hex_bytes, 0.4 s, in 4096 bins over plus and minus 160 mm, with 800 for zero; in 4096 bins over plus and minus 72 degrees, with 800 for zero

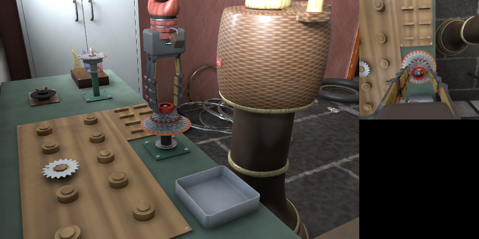R -36 285 751, 0 100 1, 90 0 44, 54. Camera 421, 0 41 91, 100 0 0

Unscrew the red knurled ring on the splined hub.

8078068018027F9CD0C27
